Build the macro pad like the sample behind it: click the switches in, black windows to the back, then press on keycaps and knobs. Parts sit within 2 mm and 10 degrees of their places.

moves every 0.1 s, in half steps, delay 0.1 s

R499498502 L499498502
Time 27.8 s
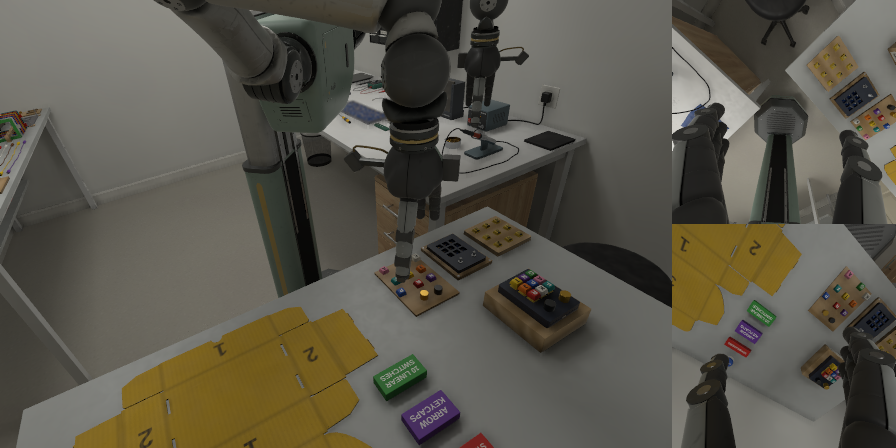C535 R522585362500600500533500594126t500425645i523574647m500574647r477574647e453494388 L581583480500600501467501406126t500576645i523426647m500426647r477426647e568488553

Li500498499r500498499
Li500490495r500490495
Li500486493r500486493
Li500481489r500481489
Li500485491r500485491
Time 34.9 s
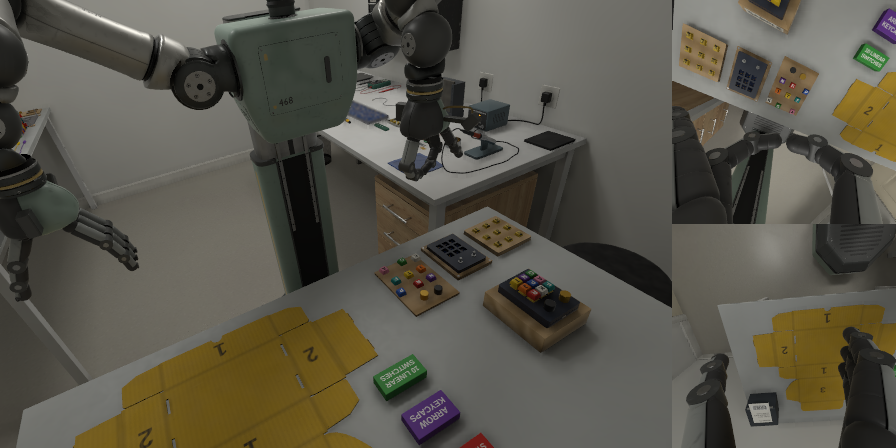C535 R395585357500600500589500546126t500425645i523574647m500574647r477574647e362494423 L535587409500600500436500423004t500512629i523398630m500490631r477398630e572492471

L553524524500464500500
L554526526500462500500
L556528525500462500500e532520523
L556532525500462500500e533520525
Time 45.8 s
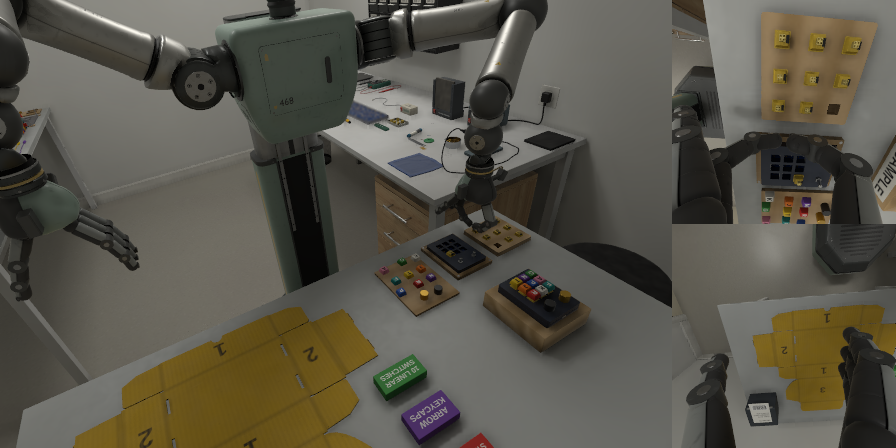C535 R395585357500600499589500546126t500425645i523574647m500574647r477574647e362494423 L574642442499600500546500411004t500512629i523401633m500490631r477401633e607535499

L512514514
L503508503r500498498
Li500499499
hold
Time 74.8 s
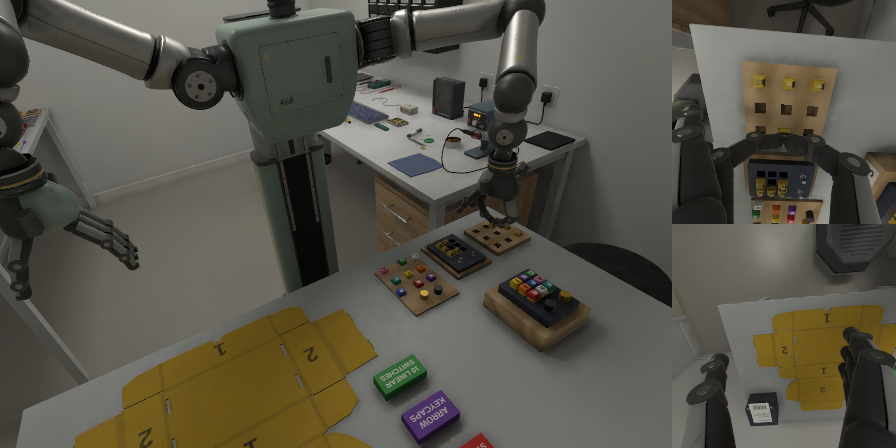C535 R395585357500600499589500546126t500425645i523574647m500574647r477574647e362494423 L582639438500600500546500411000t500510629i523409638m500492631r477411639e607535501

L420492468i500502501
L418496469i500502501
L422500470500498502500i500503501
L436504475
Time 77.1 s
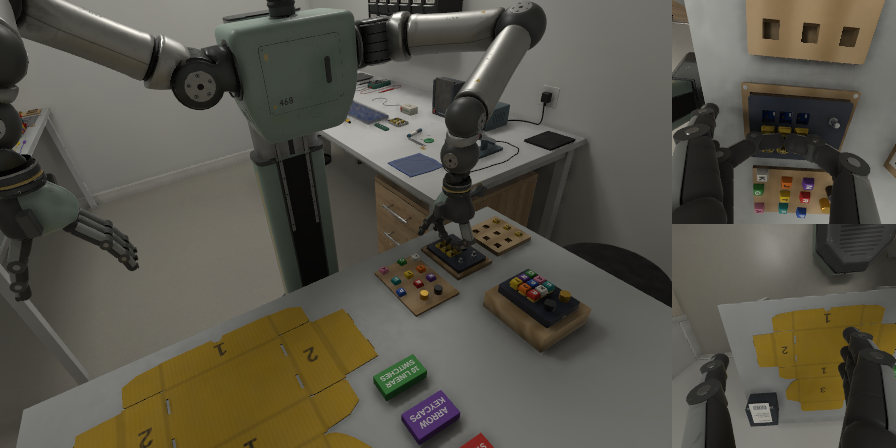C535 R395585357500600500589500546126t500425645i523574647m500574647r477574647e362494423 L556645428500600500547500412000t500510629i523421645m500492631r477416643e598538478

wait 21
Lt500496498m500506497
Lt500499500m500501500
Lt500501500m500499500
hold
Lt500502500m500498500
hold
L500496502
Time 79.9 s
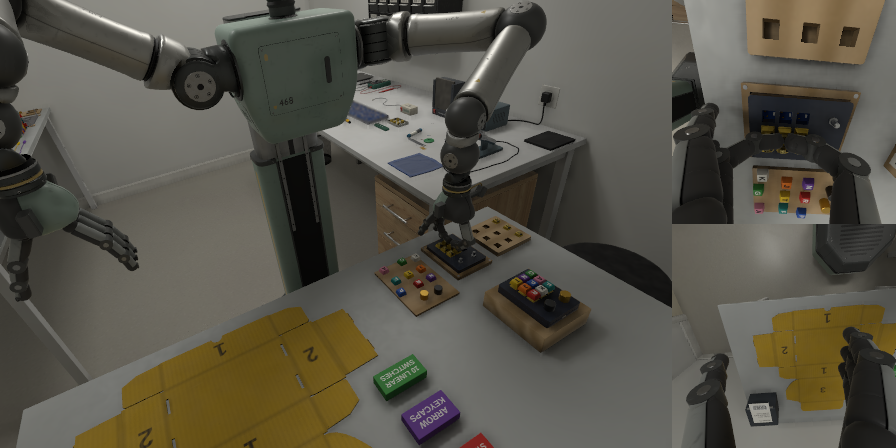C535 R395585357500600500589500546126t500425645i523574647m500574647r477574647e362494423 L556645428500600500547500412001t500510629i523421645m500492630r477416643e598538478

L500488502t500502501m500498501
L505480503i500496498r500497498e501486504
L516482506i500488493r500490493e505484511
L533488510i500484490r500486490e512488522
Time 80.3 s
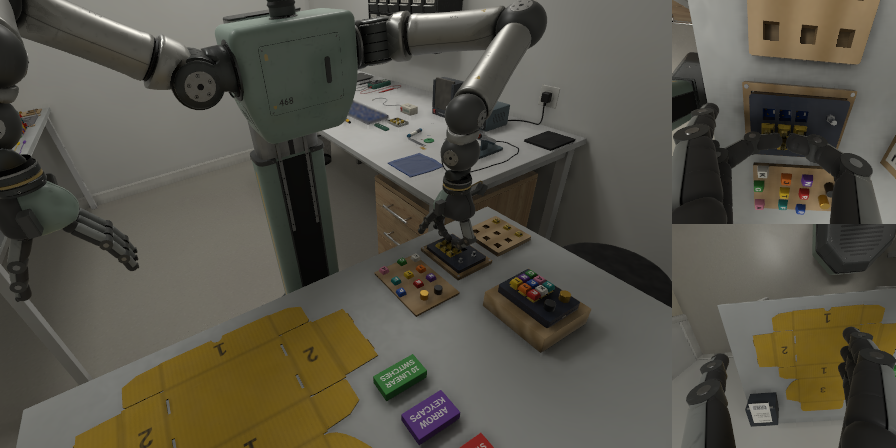C535 R395585357500600500589500546126t500425645i523574647m500574647r477574647e362494423 L557643428500600500547500412004t500512629i523420645m500490631r477415643e598537478

L555492515i500485489
L575494519i500490492r500491493
L588498521i500492494r500494495
L594498522
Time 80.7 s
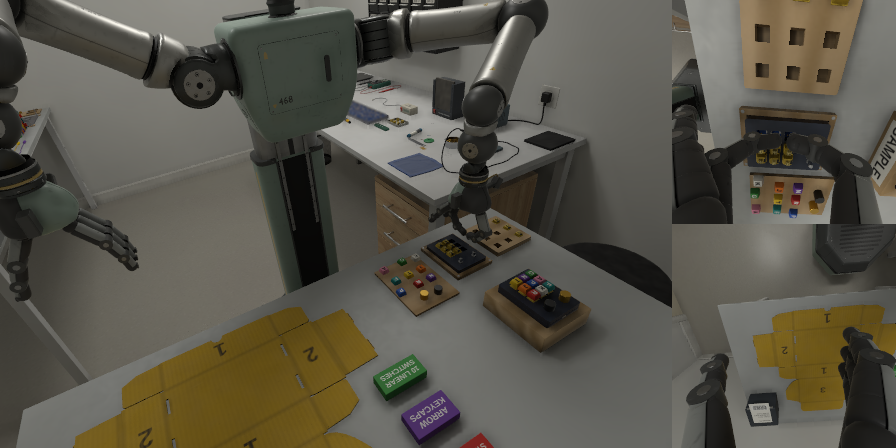C535 R395585357500600500589500546126t500425645i523574647m500574647r477574647e362494423 L570641431499600500547501412004t500512629i523402633m500490631r477401632e603535489

L598500523
L592502522i500499499
L585504520500500498500e508496531
L568508516
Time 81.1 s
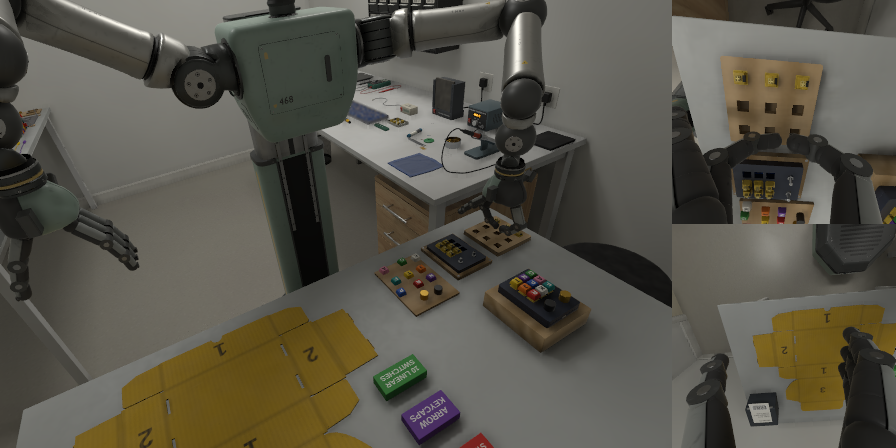C535 R395585357500600500589500546126t500425645i523574647m500574647r477574647e362494423 L588641434499600500547501412004t500512629i523398630m500490631r477398630e607535497

L548510513
L529512509
L514512505
L503508503
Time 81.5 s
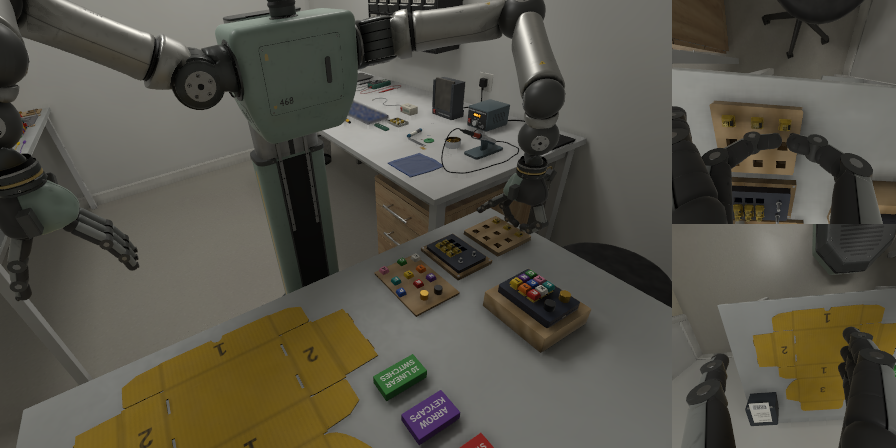C535 R395585357500600499589500546126t500425645i523574647m500574647r477574647e362494423 L600644437500600500547500412004t500512629i523398629m500490631r477398630e607536501

hold
hold
hold
L498508500
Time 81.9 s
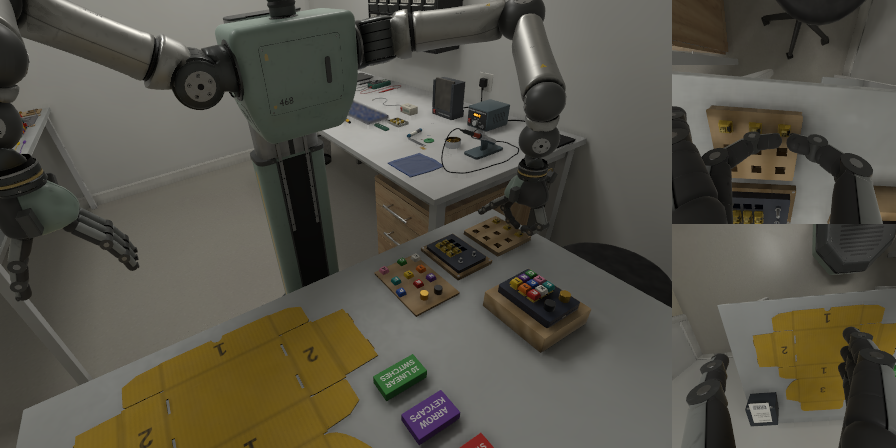C535 R395585357500600500589500546126t500425645i523574647m500574647r477574647e362494423 L600645437500600500547500412004t500512629i523398629m500490631r477398630e607536501

L498516500
L499514502
hold
Lt500499500
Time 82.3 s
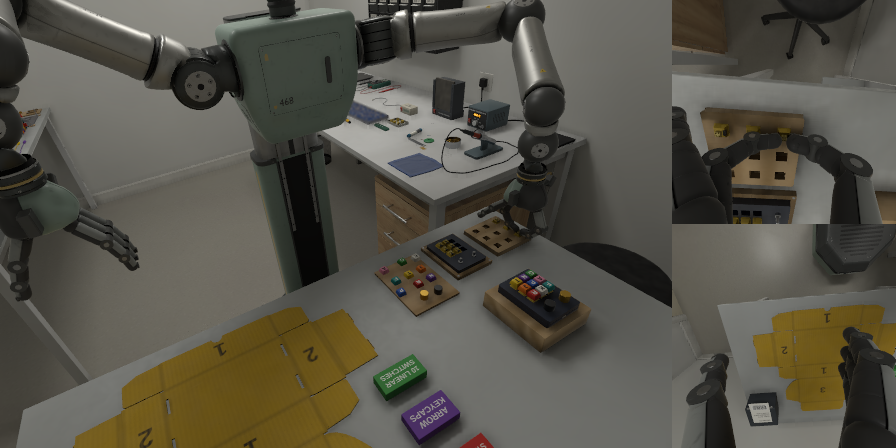C535 R395585357500600500589500546126t500425645i523574647m500574647r477574647e362494423 L600647437500600500547500412004t500512629i523398629m500490631r477398630e607537500

hold
hold
L500500502
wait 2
Lt500497500m500504500
Lt500496500m500505500
Lt500496500m500505500
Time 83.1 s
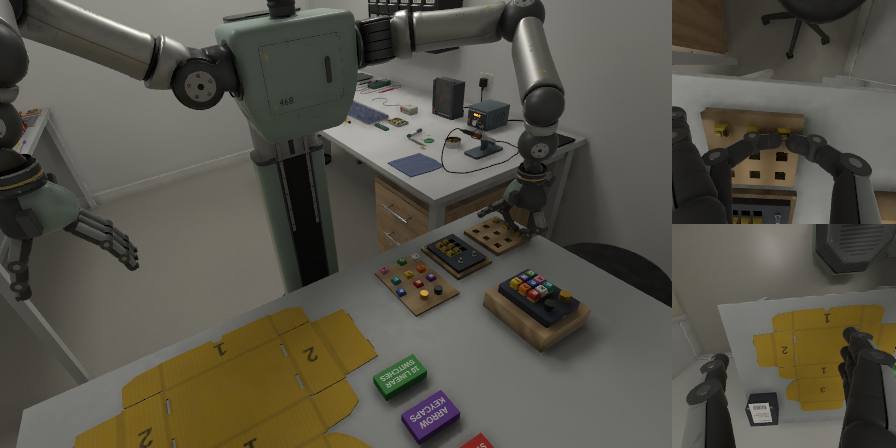C535 R395585357500600500589500546126t500425645i523574647m500574647r477574647e362494423 L600647437500600500547500412001t500510629i523398629m500492631r477398630e607537500

Lt500499499m500502498
Lt500498497i500504503m500505496r500503503
Li500506505r500506505
L500496502t500497498i500506505m500506497
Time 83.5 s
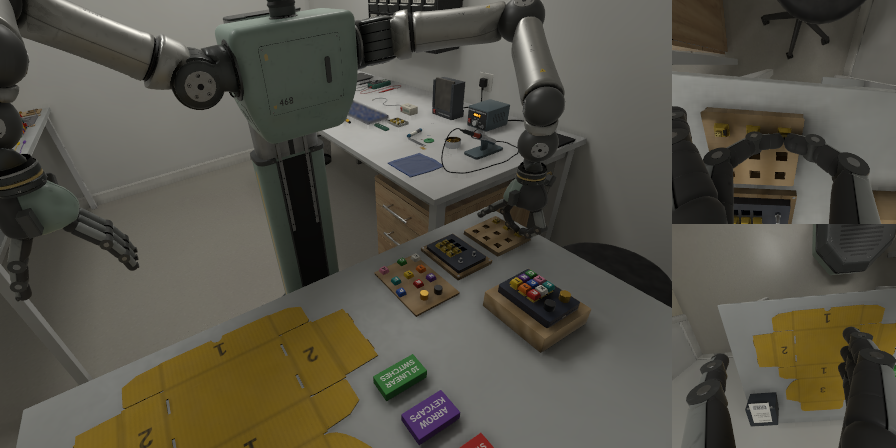C535 R395585357500600500589500546126t500425645i523574647m500574647r477574647e362494423 L600647437500600500547500412000t500510629i523399630m500492630r477398630e607537500

L500488502i500505504
L499478502t500496498i500506505m500506497r500505503
L499470502t500495498i500507505m500507497r500506504
L492470500t500495497m500508496r500507504
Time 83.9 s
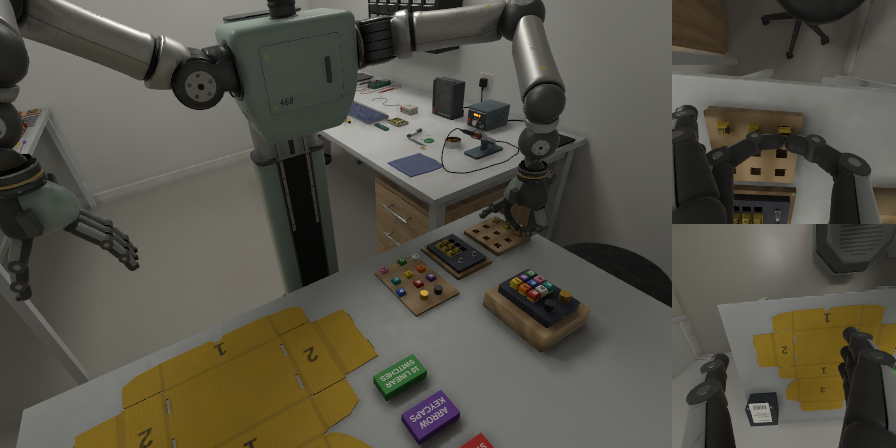C535 R395585357500600500589500546126t500425645i523574647m500574647r477574647e362494423 L600645437500600500547500412000t500510629i523405636m500492630r477405635e607536501

L476472494t500494497i500503502m500509495r500507504
L453478487t500494496i500504502r500506504
L431484480t500493496i500505503m500510494r500505503
L411488475i500505503r500506503e486490452
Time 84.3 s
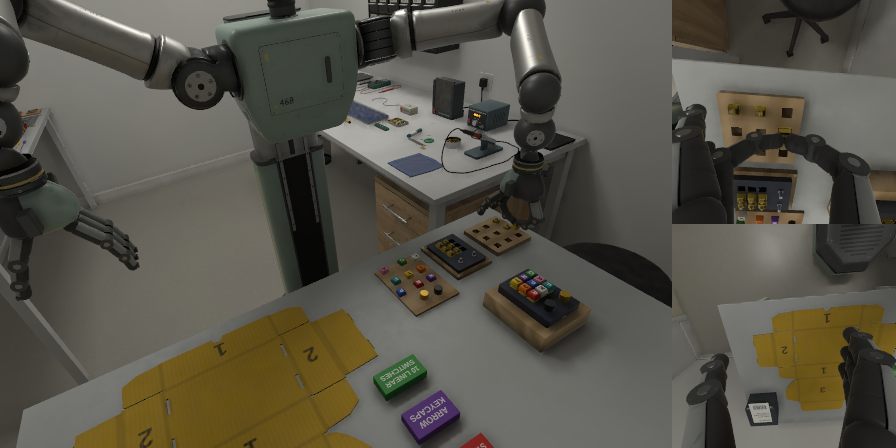C535 R395585357500600499589500546126t500425645i523574647m500574647r477574647e362494423 L595639435500600500547500412000t500510629i523411640m500492631r477413640e607534500

L404492472i500505503r500507504e482492443
L403496473e479494439
L412502477
L427504479
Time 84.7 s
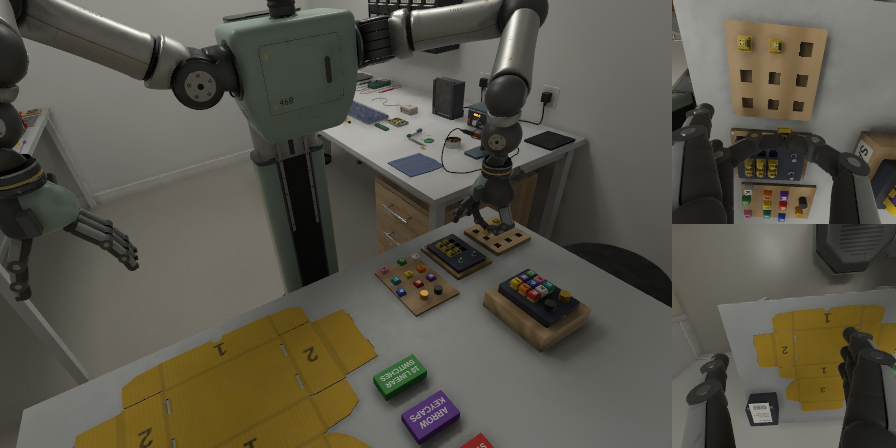C535 R395585357500600500589500546126t500425645i523574647m500574647r477574647e362494423 L575638430500600500547500412000t500510629i523417643m500492631r477420644e603533489

L449506486
L471514493
L490522500
L499522502
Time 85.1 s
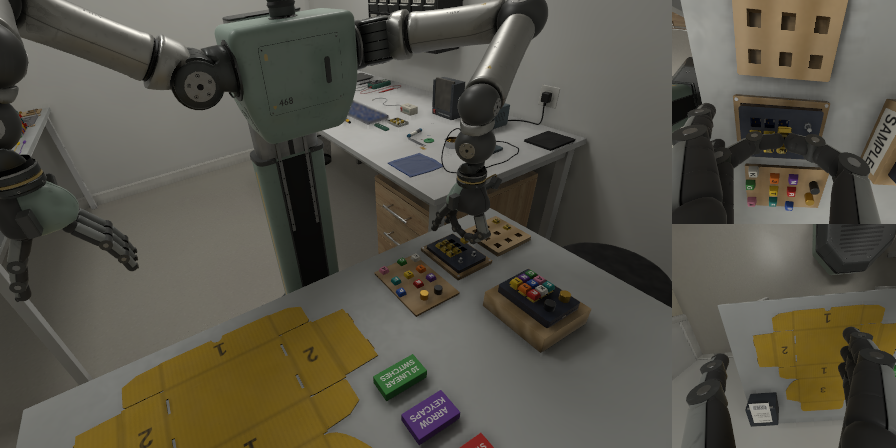C535 R394585357500600500589500546126t500425645i523574647m500574647r477574647e362494423 L563640426500600500547500412000t500510629i523418644m500492631r477421645e599535480

L500514502
hold
hold
hold
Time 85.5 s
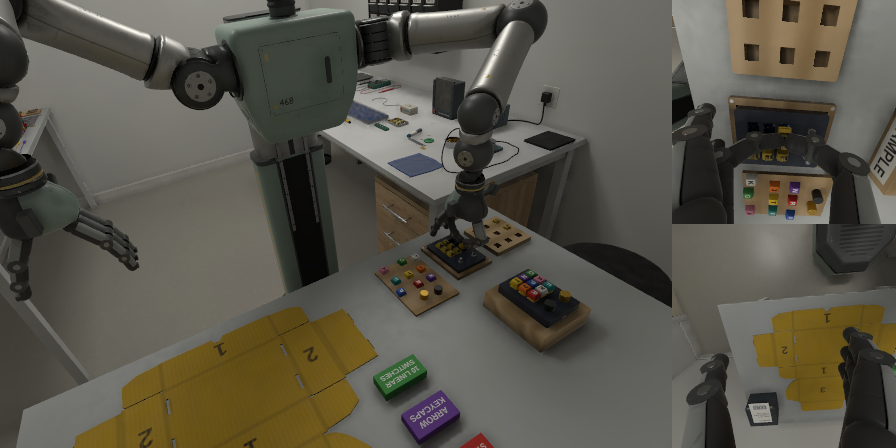C535 R395585357500600500589500546126t500425645i523574647m500574647r477574647e362494423 L563643426500600500547500412000t500510629i523418644m500492631r477421645e599536479

hold
L503502503
L503504503
L503508503
L500508502
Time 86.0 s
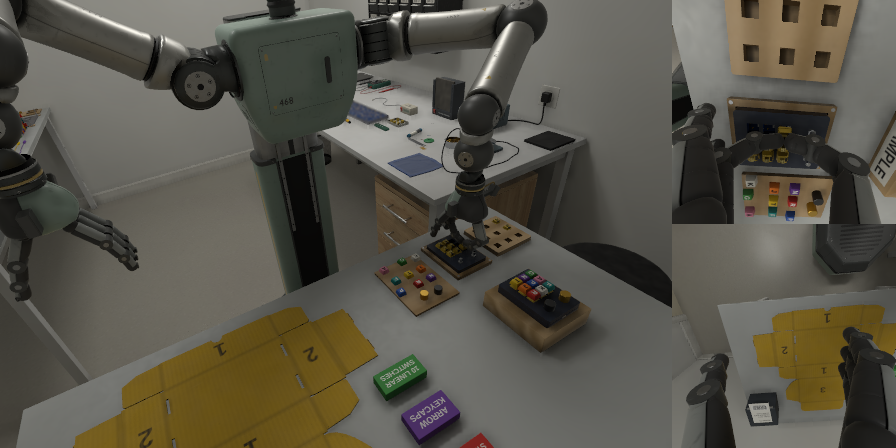C535 R395585357500600500589500546126t500425645i523574647m500574647r477574647e362494423 L563644426500600500547500412000t500510629i523418644m500492631r477421645e599537480

hold
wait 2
Lt500497498m500505497
Lt500499500m500501500
Lt500501500m500499500
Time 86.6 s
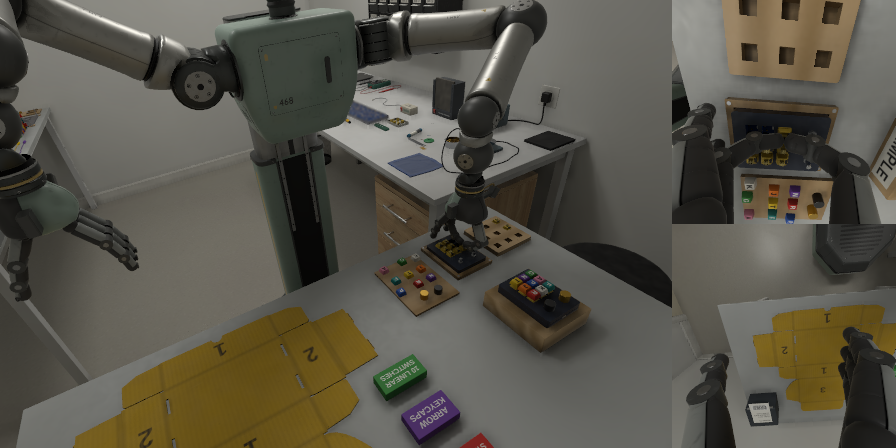C535 R395585357500600500589500546126t500425645i523574647m500574647r477574647e362494423 L563645426500600500547500412000t500510629i523418644m500492631r477421645e599537479

hold
Lt500502500m500498500
hold
L500496502t500502500
L500484502t500502500
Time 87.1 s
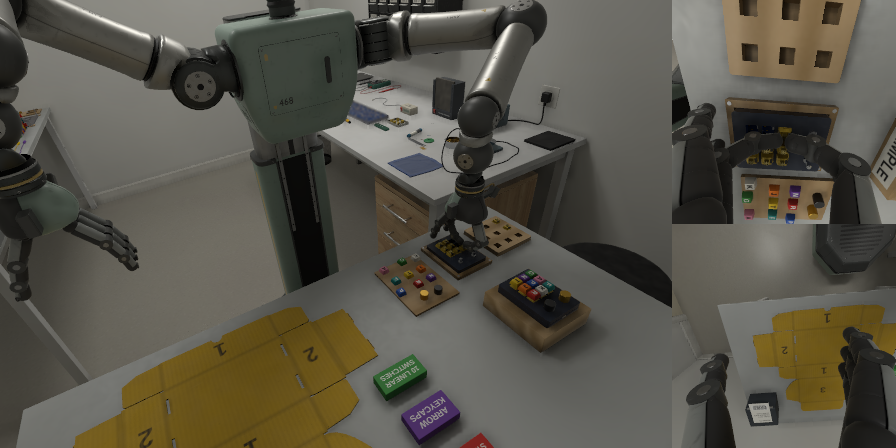C535 R395585357500600500589500546126t500425645i523574647m500574647r477574647e362494423 L563645426500600500547500412002t500510629i523418644m500491631r477421645e599537479

L506478509i500494497r500493496
L517482518i500488492r500486492
L535490533i500485490r500485491
L554492551t500499500i500488491r500486490
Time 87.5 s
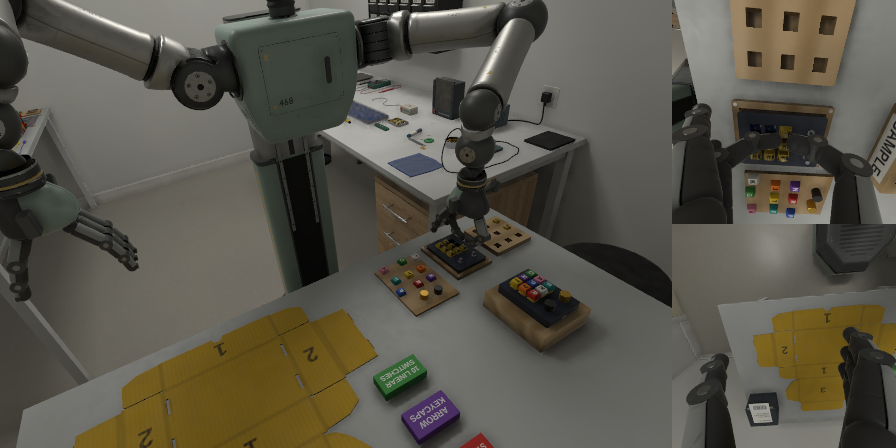C535 R394585357500600500589500546126t500425645i523574647m500574647r477574647e362494423 L565641428500600500547500412004t500512629i523410639m500490631r477412640e602535485

L565496564i500491493r500489492e530494577
L576498572r500492494e528496588
L574502572i500496496e525502591
L568506567r500498498e519506584
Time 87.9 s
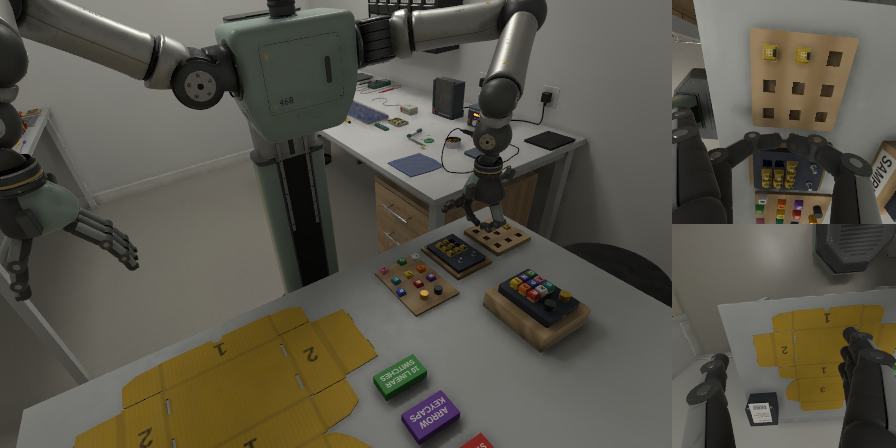C535 R395585357500600500589500546126t500425645i523574647m500574647r477574647e362494423 L580641442500600500547500412004t500511629i523400631m500490631r477399630e608535504

L555508554i500498498e509506562
L541512541
L524512523i500497498r500498498
L511510510i500496496
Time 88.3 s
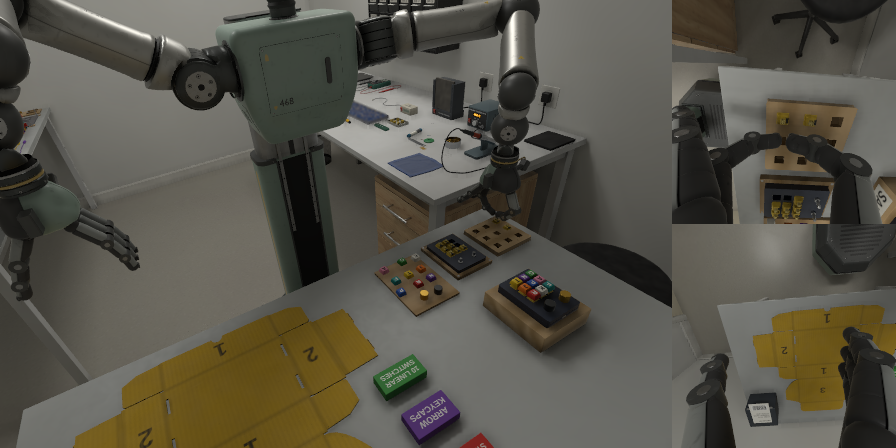C535 R395585357500600500589500546126t500425645i523574647m500574647r477574647e362495423 L590643451500600500547500412004t500511629i523401632m500490631r477399631e610536513

L501510504i500498498
hold
hold
hold
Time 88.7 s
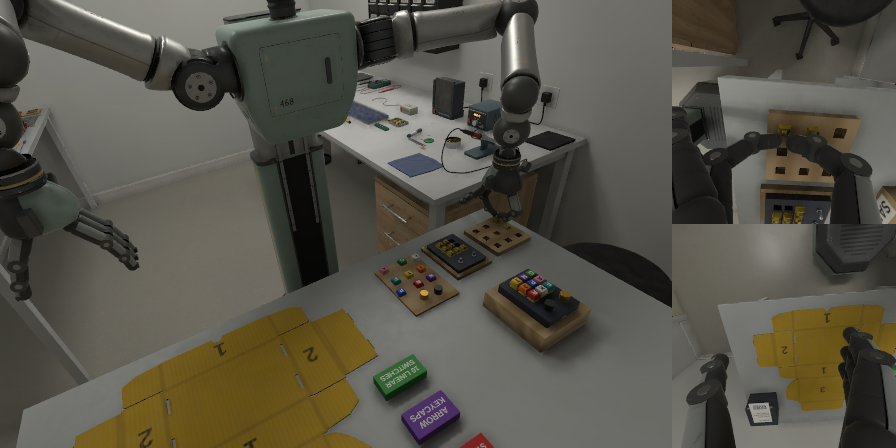C535 R395585357500600500589500546126t500425645i523574647m500574647r477574647e362495423 L591645452500600500547500412004t500511629i523398629m500490631r477399631e610537514

L500508502
L500516502
L500514502
hold
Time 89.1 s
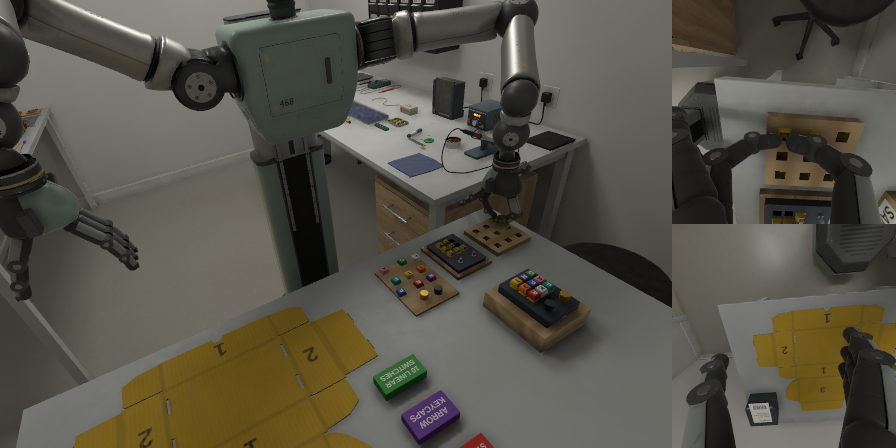C535 R395585357500600499589500546126t500425645i523574647m500574647r477574647e362495423 L592647452500600500547500412004t500511629i523398629m500490631r477399631e610538514

hold
Lt500501500
Lt500499500m500501500r500498498
Lt500496500m500505500
hold
Lt500501500m500500501
Lt500499498i500501501m500504497r500498498
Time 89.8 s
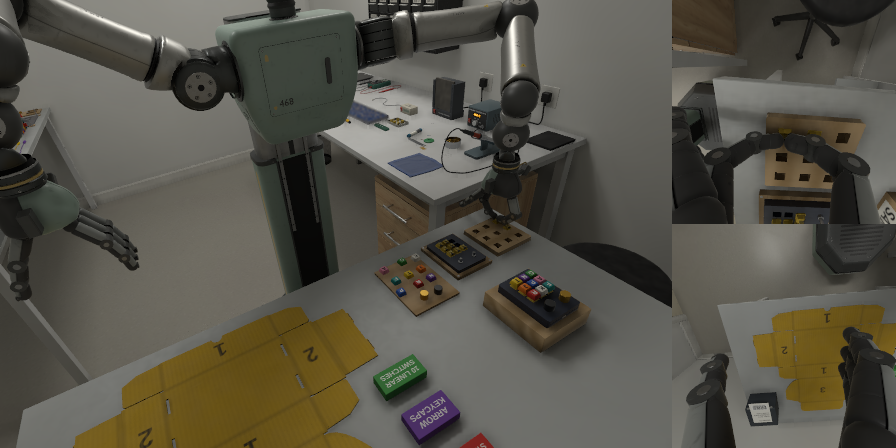C535 R395585357500600499589500546126t500425645i523574647m500574647r477574647e362495423 L592647452500600500547500412000t500510629i523398629m500492631r477400632e610538514

Lt500498498i500505504m500505497r500501500
L500498500t500497498i500506505r500502501
L500492500i500506505r500501501
L500486500i500506505r500499499
L499476502t500496498i500505504m500505497r500499499
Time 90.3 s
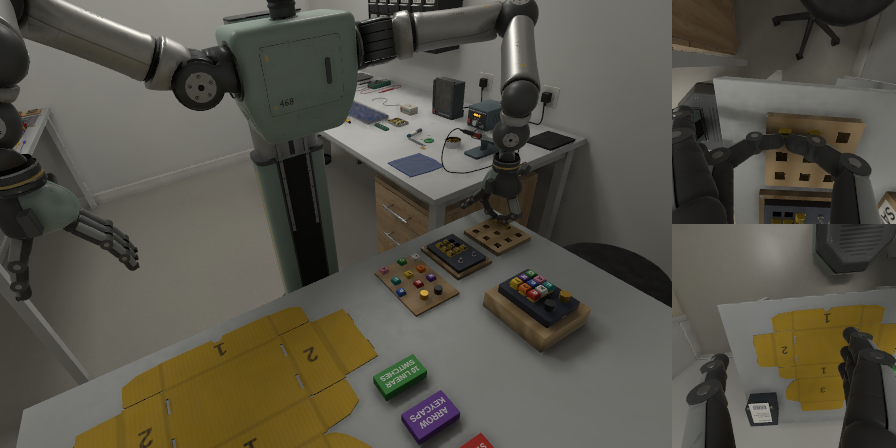C535 R395585357500600500589500546126t500425645i523574647m500574647r477574647e362495423 L592646452500600500547500412000t500510629i523404635m500493630r477405636e610538514

L496468501m500506497r500501501
L486470495t500495498m500507496r500504503
L472474486t500495497i500502501m500508495r500505504
L452480475t500494497i500503502m500509495
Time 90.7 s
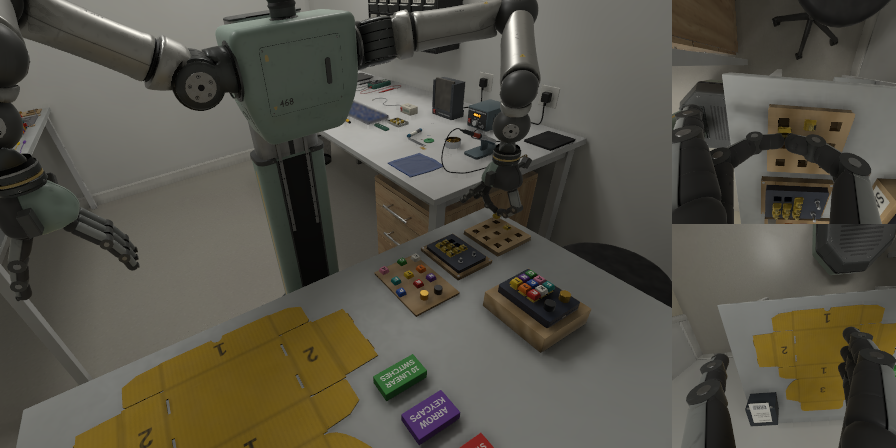C535 R395585357500600499589500546126t500425645i523574647m500574647r477574647e362495423 L590641452500600500547500412000t500510629i523408638m500492630r477405636e610536514

L433486463t500494496i500504503m500510494r500503502
L417490457i500506503
L412494454i500503502
L415498457i500502501r500503502
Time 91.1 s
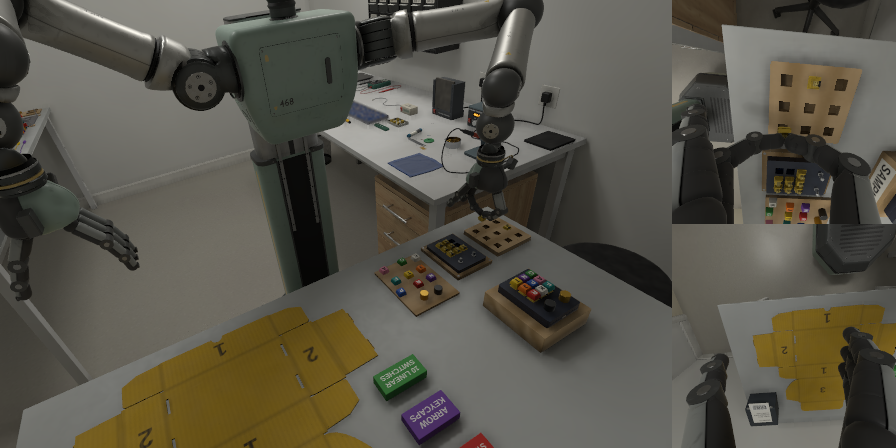C535 R395585357500600499589500546126t500425645i523574647m500574647r477574647e362495423 L574638443500600500547500412000t500510629i523414641m500492631r477410639e606534498

L424502461i500503502r500504502
L443506471i500503501
L462510481
L484516492i500502501r500504502
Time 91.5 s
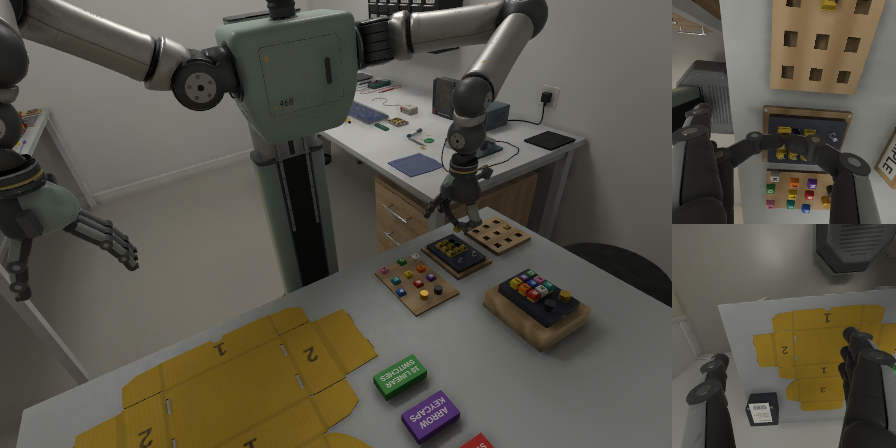C535 R395585357500600500589500546126t500425645i523574647m500574647r477574647e362495423 L561638436501600501547500412000t500510629i523416643m500492631r477414641e602535487

L496522499i500504502r500505502
L501520504
L501510504r500504502
hold
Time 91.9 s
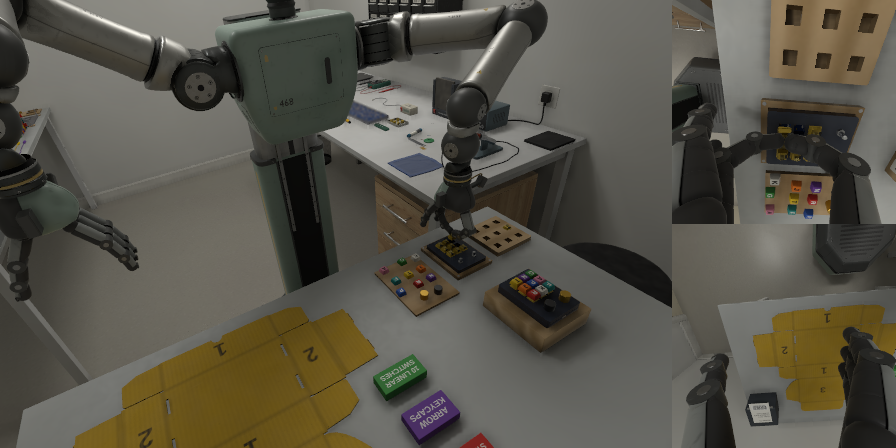C535 R395585357500600500589500546126t500425645i523574647m500574647r477574647e362495423 L558643435500600500547500412000t500510629i523420644m500492631r477419644e601538484

L500500502
hold
hold
L500502502
L500504500
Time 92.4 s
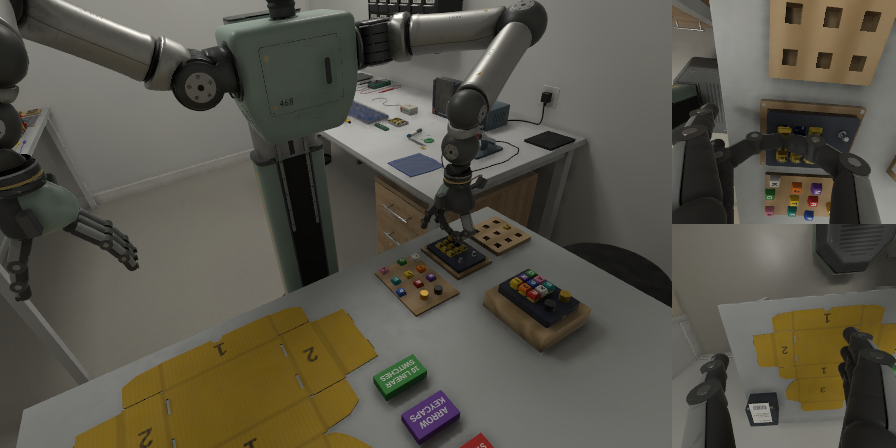C535 R395585357500600500589500546126t500425645i523574647m500574647r477574647e362495423 L558643435500600500547500412000t500510629i523421645m500492631r477421645e601538484

L500508500
L500508502500502500500
L501506504
hold
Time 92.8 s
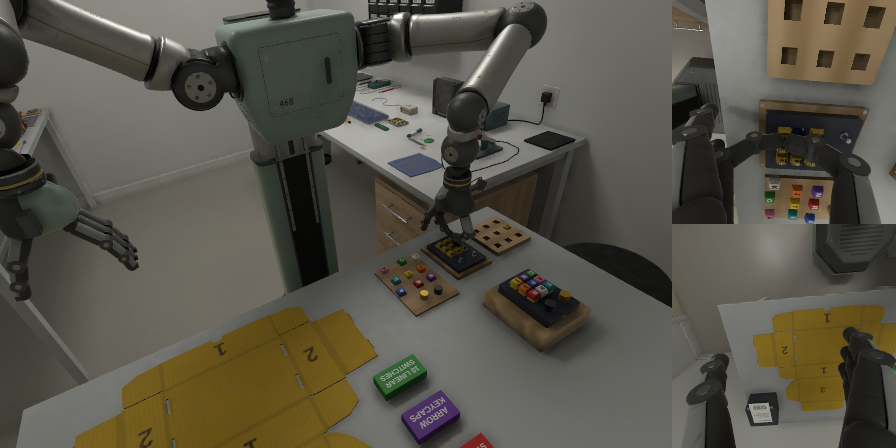C535 R394585357500600499589500546126t500425645i523574647m500574647r477574647e362495423 L558645434500600500546500411000t500510629i523421645m500492631r477421645e601539483

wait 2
Lt500495498i500501500m500508496r500501500
Lt500498499m500503498
L500498502t500501500i500499500m500499500r500499500
L500490502i500499500r500499500e500486498
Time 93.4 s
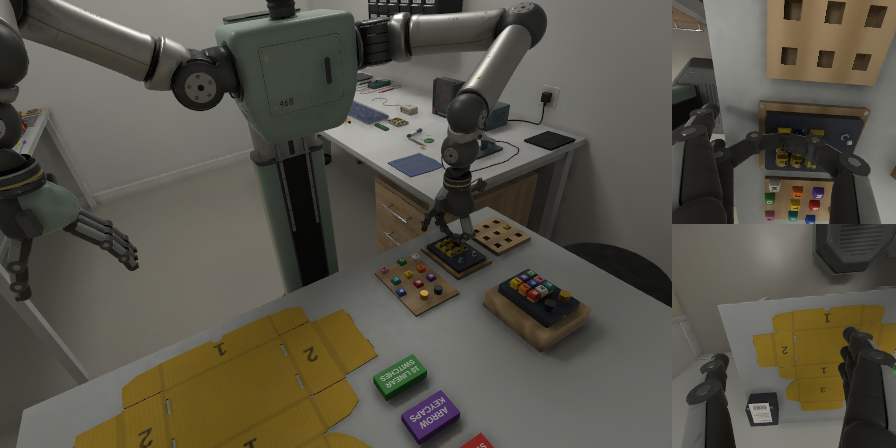C535 R395585357500600500589500546126t500425645i523574647m500574647r477574647e362495423 L558645434500600500546500411000t500510629i523422645m500492631r477422645e601539483

L503480503t500502500m500499500e500482502
L514480507t500501500i500492495m500498500r500492495
L532486511t500501500i500487492r500486492
L558490517i500484489r500486492
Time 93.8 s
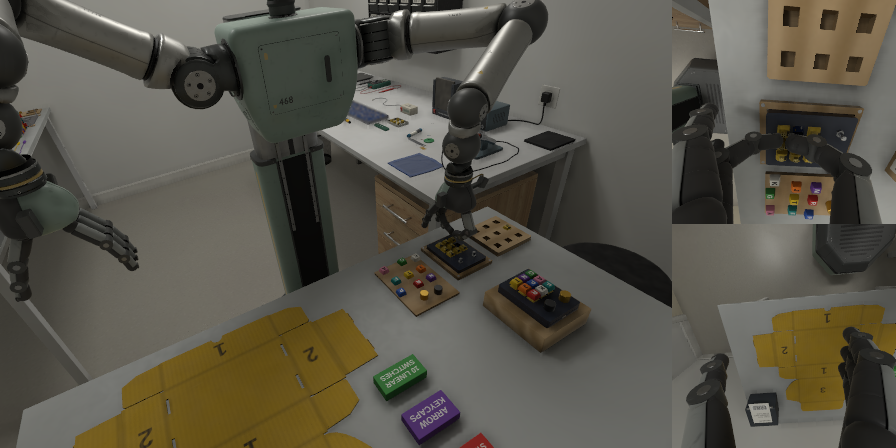C535 R394585357500600500589500546126t500425645i523574647m500574647r477574647e362494423 L560642435500600500546500411002t500511629i523419644m500491631r477419644e602536484

L579494526i500487491r500487491
L592498531i500491493r500490492
L596500530i500494496
L596502528i500496497r500495496
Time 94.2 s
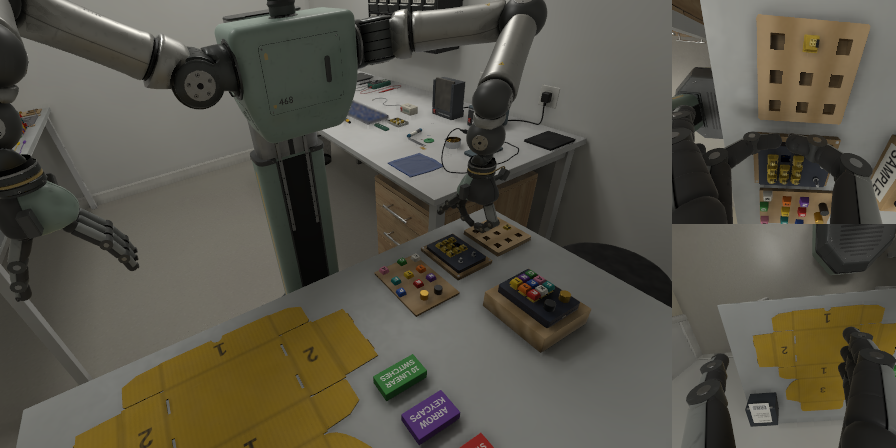C535 R395585357500600500589500546126t500425645i523574647m500574647r477574647e362494423 L578641440500600500546500411004t500511629i523401632m500490631r477401632e607536500

L585506526e509500545
L565510521i500499499e505500530
L543512514e504504517
L520512507i500497497e500506502
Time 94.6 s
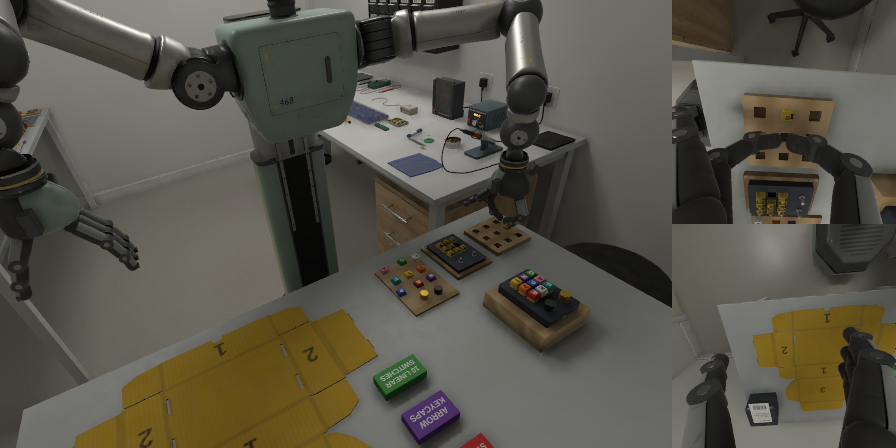C535 R395585357500600499589500546126t500425645i523574647m500574647r477574647e362494423 L593642444500600500546500411004t500511629i523400631m500490631r477397629e609537507

L505510503e499504494
L499506502500498500500
Li500497497
hold
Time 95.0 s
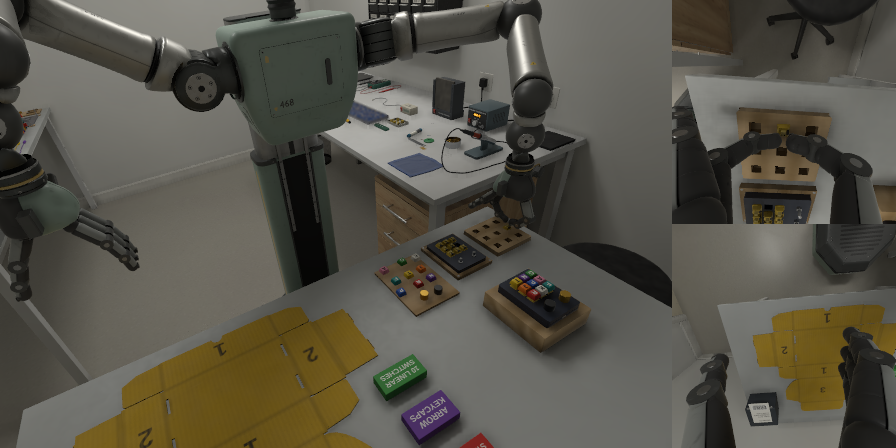C535 R395585357500600499589500546126t500425645i523574647m500574647r477574647e362495423 L596645444500600500547500412004t500511629i523400631m500490631r477397629e609538508

hold
L500508502
L500518502500502500500
L500514502
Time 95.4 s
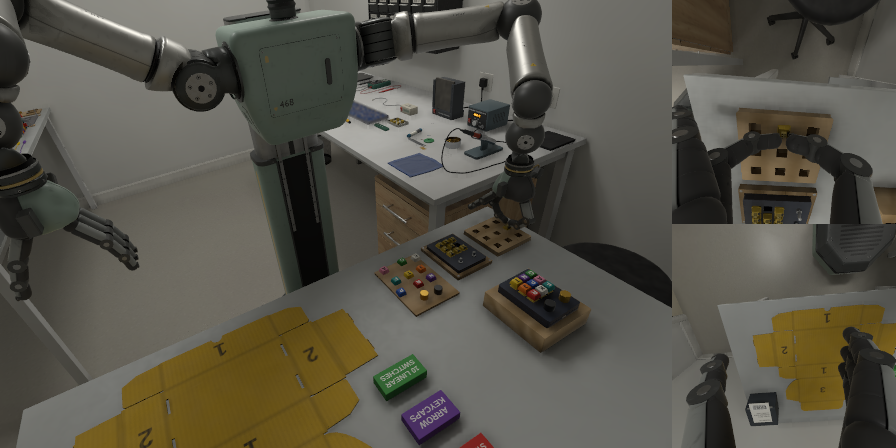C535 R395585357500600499589500546126t500425645i523574647m500574647r477574647e362495423 L596646445500600500547501412004t500511629i523400631m500490631r477397629e609538508

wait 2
Lt500499501i500498498m500501501
Lt500496501m500504501
hold
Lt500501500m500501500
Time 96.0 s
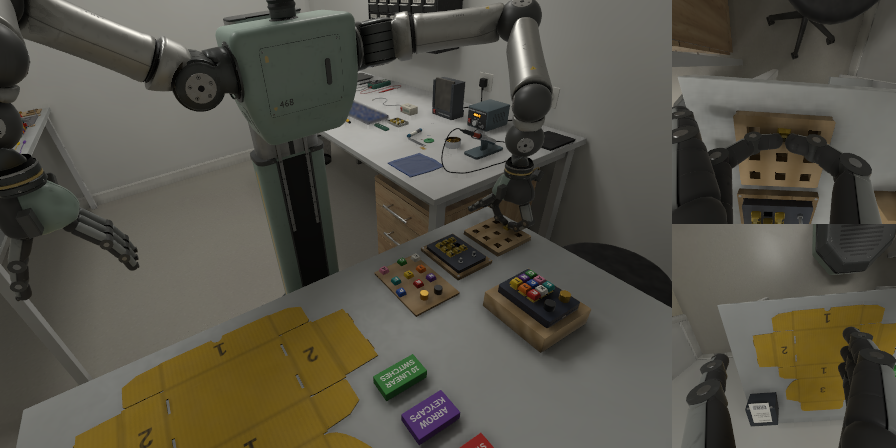C535 R395585357500600499589500546126t500425645i523574647m500574647r477574647e362495423 L596647445500600500546501411001t500510629i523400632m500491630r477397629e609539507

Lt500499498i500498498m500504497r500501501
Lt500498497i500500499m500505496r500503503
Lt500497498i500501501m500505497r500504504
L500494502i500501501r500504504
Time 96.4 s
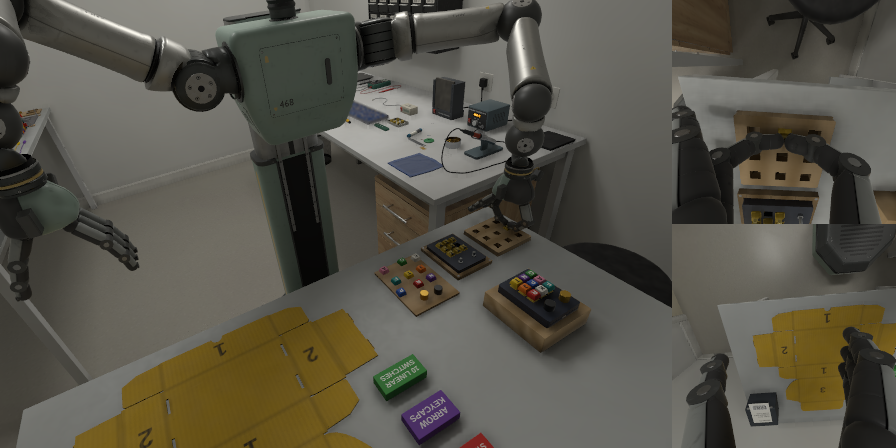C535 R395585357500600500589500546126t500425645i523574647m500574647r477574647e362495423 L596647445500600500546501411000t500510628i523403634m500492630r477399631e609539507

L499486502i500501501r500504503
L499484502t500496498i500502502m500506497r500504503
L498484500t500495498i500503502m500507497r500505503
L486478495t500495497i500504503m500508496r500507505
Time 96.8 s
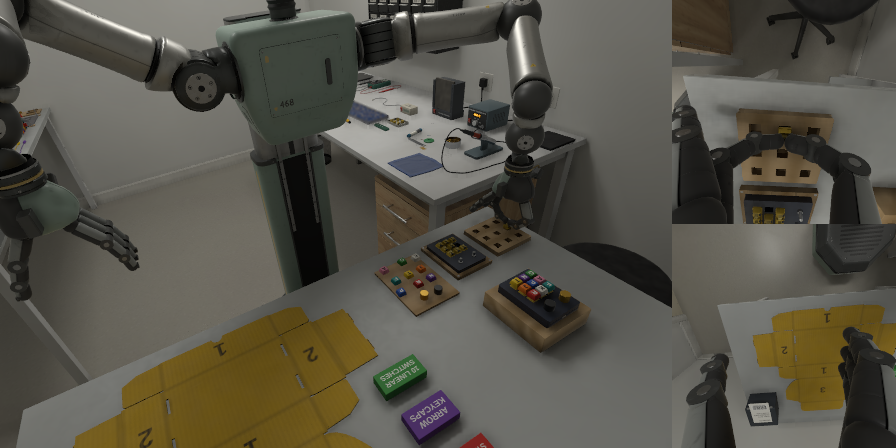C535 R395585357500600500589500546126t500425645i523574647m500574647r477574647e362495423 L595645445500600500546501411000t500510629i523405635m500492630r477405635e609538508

L470470489t500494497i500504503m500509495r500507504
L448472480t500494496i500506504m500510494r500507504
L427478471i500504502r500507504
L413484464i500503502r500507504e484488434
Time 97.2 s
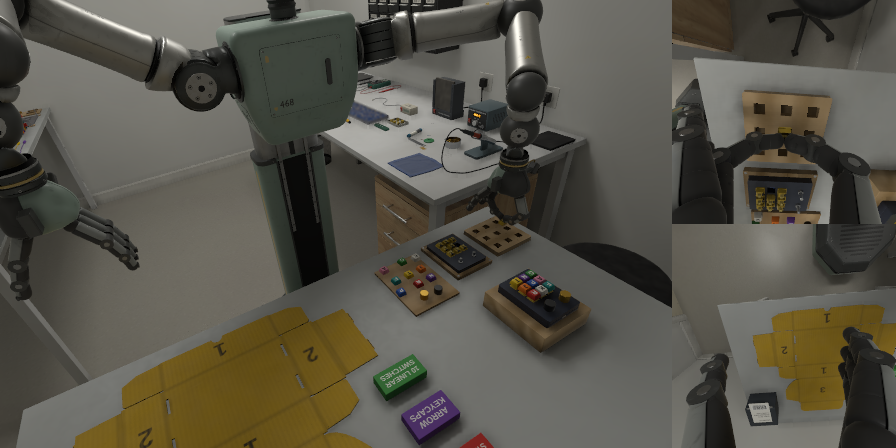C535 R395585357500600499589500546126t500425645i523574647m500574647r477574647e362495423 L587640441500600500546500411000t500510629i523410640m500492630r477413640e608536502

L408490463i500504502r500507504e480490429
L411496465i500505503e475496426
L420502468e475498432
L438504476i500504502r500502501e478504446
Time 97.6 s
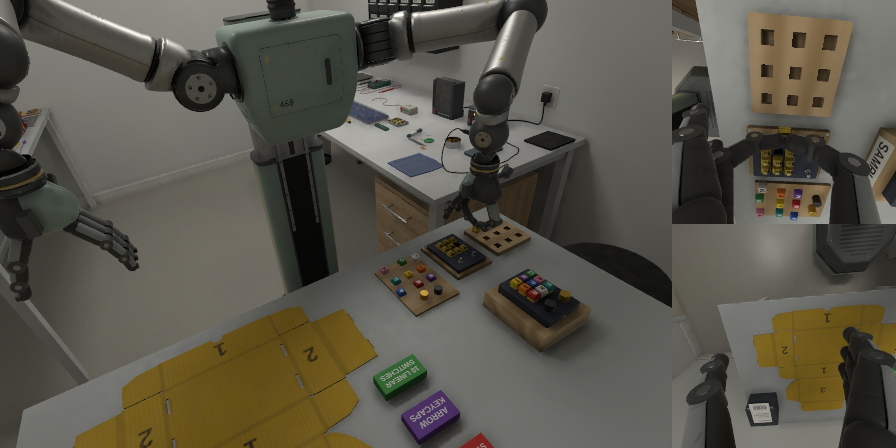C535 R395585357500600500589500546126t500425645i523574647m500574647r477574647e362495423 L568638433500600501546500411000t500510629i523415642m500492630r477420645e602534487

L459508485e485508463
L480516495498498500500
L494524501i500502501
L503520503
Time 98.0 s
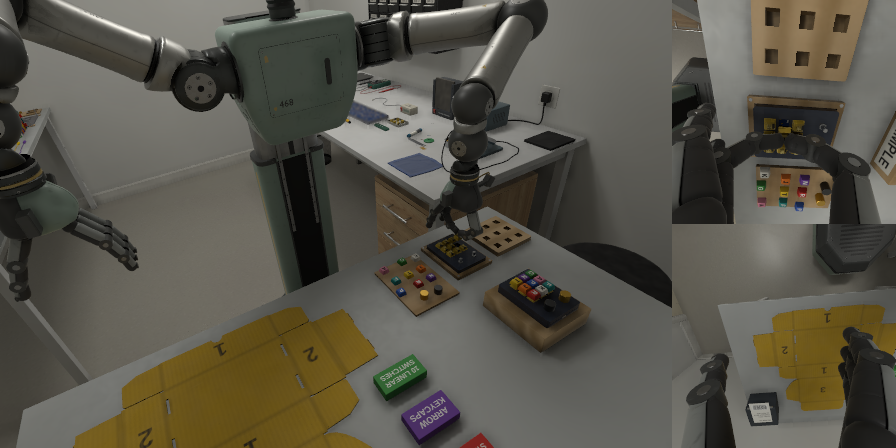C535 R394585357500600499589500546126t500425645i523574647m500574647r477574647e362495423 L560640430500600500547500412000t500510629i523418644m500492630r477421645e600535482

L502510501
L500504502
L500500502
hold
